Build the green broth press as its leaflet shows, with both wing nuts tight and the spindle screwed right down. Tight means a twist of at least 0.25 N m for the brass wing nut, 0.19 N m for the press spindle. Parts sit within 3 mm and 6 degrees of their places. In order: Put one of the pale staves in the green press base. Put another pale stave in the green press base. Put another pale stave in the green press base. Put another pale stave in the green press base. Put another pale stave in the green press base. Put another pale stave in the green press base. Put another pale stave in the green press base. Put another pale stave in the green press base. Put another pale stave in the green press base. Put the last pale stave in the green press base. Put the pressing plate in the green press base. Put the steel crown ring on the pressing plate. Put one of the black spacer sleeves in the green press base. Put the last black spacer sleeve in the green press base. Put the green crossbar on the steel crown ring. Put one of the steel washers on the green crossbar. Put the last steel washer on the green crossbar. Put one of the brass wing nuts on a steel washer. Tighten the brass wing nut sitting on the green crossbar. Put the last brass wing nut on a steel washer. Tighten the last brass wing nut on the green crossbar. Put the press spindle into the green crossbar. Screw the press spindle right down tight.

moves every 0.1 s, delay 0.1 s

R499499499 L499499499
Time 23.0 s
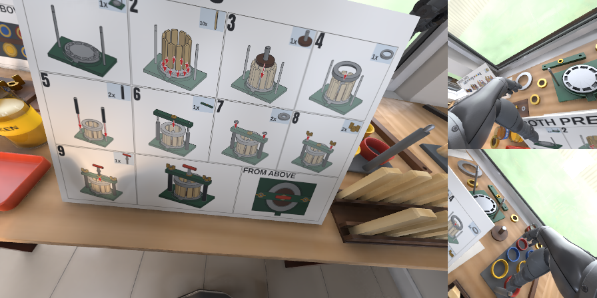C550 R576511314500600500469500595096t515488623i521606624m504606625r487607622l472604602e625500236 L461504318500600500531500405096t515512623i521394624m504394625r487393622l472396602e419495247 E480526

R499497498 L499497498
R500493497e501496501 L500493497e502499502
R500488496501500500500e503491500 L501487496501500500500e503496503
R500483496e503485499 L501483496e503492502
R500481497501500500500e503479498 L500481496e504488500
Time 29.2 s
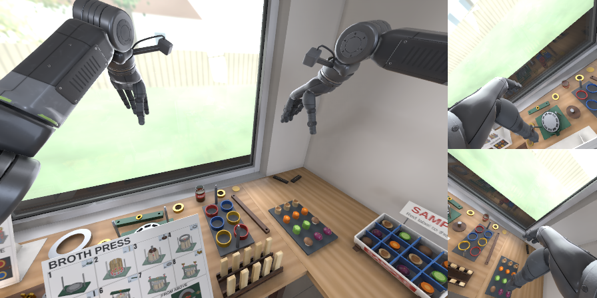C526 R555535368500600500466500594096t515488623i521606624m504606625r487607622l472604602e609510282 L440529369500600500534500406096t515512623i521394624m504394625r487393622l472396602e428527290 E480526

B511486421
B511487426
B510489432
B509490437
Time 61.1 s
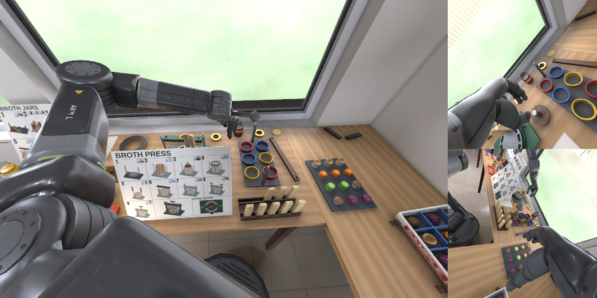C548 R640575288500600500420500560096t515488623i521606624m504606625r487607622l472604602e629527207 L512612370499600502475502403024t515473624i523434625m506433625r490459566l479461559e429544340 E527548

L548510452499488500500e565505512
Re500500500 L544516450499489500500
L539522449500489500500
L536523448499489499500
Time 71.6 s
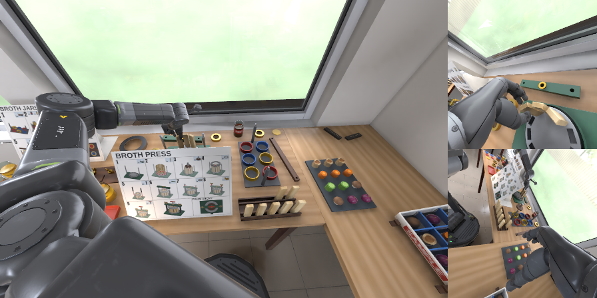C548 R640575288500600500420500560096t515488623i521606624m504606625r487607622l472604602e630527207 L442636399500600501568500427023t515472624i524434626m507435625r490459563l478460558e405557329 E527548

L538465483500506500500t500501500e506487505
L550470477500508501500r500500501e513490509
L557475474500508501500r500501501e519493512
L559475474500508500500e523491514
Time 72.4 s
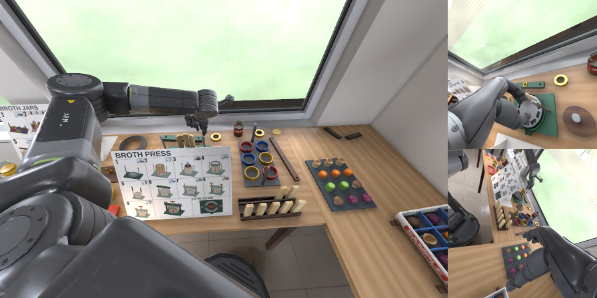C548 R640575288500600500420500560096t515488623i521606624m504606625r487607622l472604602e629527207 L481615381500600501552501415024t515473624i524434626m507434625r490460566l478461559e422549338 E527548

L560487470500509500500e545496514
L559490470500509499500e545496511
L559494468499509499500e550496509
L557499467500509500500
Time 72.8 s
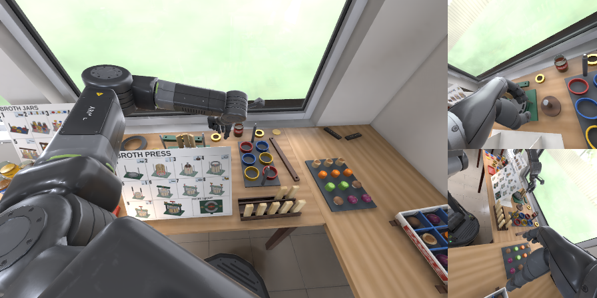C548 R640574288500600500420500560096t515488623i521606624m504606625r487607622l472604602e629527207 L504610370500600501541501409024t515473624i524434626m507434625r490460566l478461559e439547342 E527548

L556502466500509500500
L552510465500509500500
L550517463499509500500e549511498
L547523460499509499500e550514494
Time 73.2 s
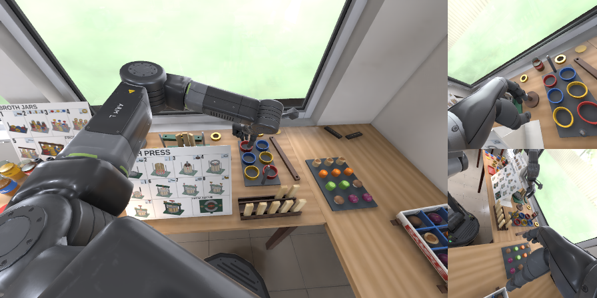C548 R640573288500600500420500560096t515488623i521606624m504606625r487607622l472604602e629526207 L526612357499600501530501405024t515473624i524434626m507434625r490460566l478461559e460549343 E527548

L545527459500509499500e549516491
L544530458500510499500e548518488
L544532458500510500500
L544529459500509500500
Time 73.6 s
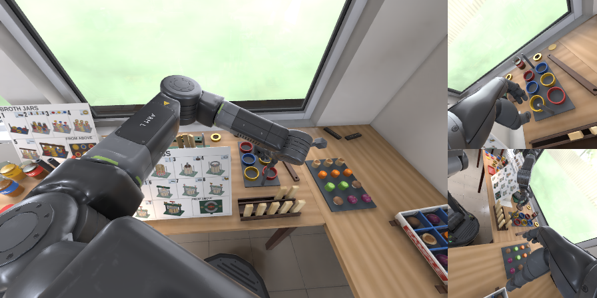C548 R640575288500600500420500560096t515488623i521606624m504606625r487607622l472604602e629526207 L545624341500600501518501402024t515473624i524434626m507434625r490460566l478461559e479557339 E527548

L537527465500507500500
L523524477500505500500
L510517489500503499500
hold
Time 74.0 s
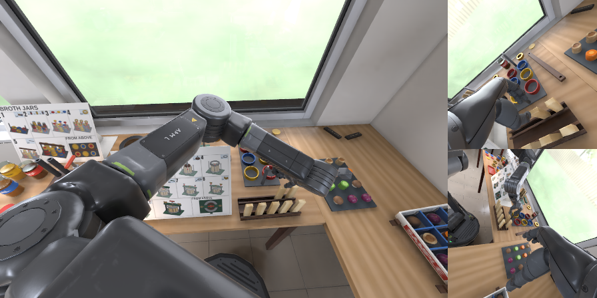C548 R640574288500600500420500560096t515488623i521606624m504606625r487607622l472604602e628526208 L557634329499600501509501400024t515473624i524434626m507434625r490460566l478461559e490564333 E527548

L499501500
hold
L499499499
hold
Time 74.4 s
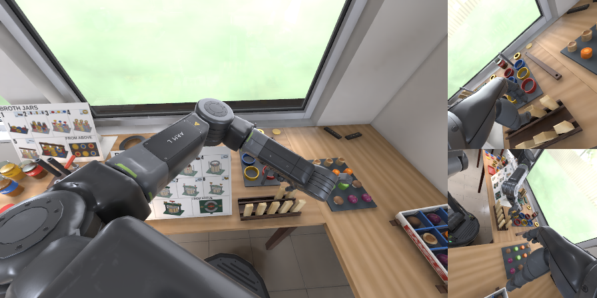C548 R640574288500600500420500560096t515488623i521606624m504606625r487607622l472604602e629526207 L558636329500600501508501400024t515473624i524434626m507434625r490460566l478461559e491565333 E527548

hold
hold
L497499500
hold
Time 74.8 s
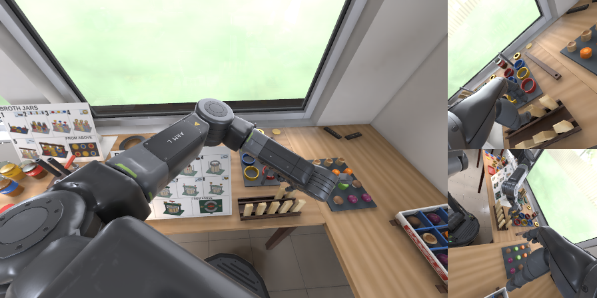C548 R640574288500600500420500560096t515488623i521606624m504606625r487607622l472604602e629526207 L558636329500600501508501400024t515473624i524434626m507434625r490460566l478461559e490565333 E527548

hold
L499499499
hold
L499500499e502498499
L499503499e504498498
L499507499499500500500e502503498
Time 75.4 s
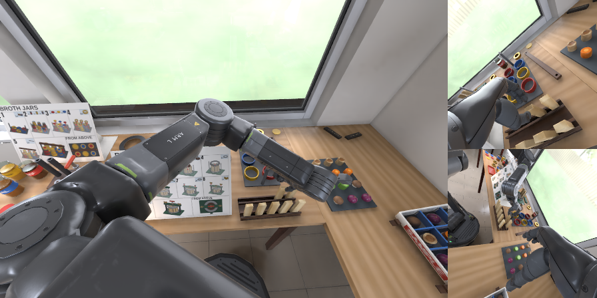C548 R640574288500600500420500560096t515488623i521606624m504606625r487607622l472604602e629526207 L558636329500600501508501400024t515473624i524434626m507434625r490460566l478461559e491564333 E527548

L499513499e503507497
L498516499e502510497
L498514499
L499509499t500498500i500504499m500502500
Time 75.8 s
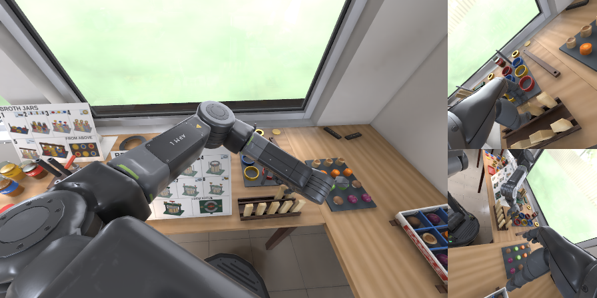C548 R640575288500600500420500560096t515488623i521606624m504606625r487607622l472604602e629526207 L558642328499600499508500400024t515473624i524434626m507434625r490460566l478461559e491568332 E527548

L499503500t500495500i500506499m500504500
Li500505500m500504500
Lt500496500i500504500m500505500
Lt500496500i500504500m500505500
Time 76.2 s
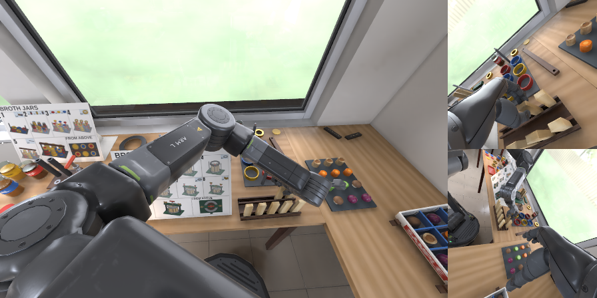C548 R640574288500600500420500560096t515488623i521606624m504606625r487607622l472604602e629526207 L558643328499600500508500400015t515469624i524440625m507438625r490460566l478461559e491568332 E527548

Lt500496500i500505500m500505500
Lt500496500i500505500m500505500
Lt500498500i499501500m500501500
Lt500492497i499502498m499502498r500499499l501500499
